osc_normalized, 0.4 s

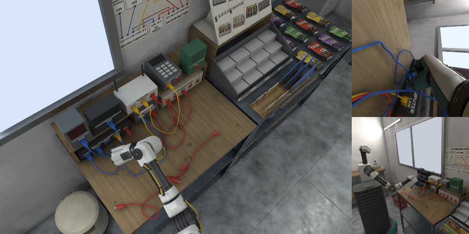R 642 -293 873, 71 0 -71, 0 100 0, 3, tips 15 34 124, 16 60 126, 7 45 63, -10 42 56, -22 42 51. Base. Camera 164 -166 1967, 36 -36 -86, -66 -75 5

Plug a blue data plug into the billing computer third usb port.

[0.143, -0.008, -0.026, 0.000, 0.000, 0.000, 1.00, 0.000, 0.000, 0.000, 0.000, 0.000, 0.000, 0.000, 0.000, 0.000, 0.000, 0.000, 0.000, 0.000, 0.000, 0.000, 0.000, 0.000, 0.000]
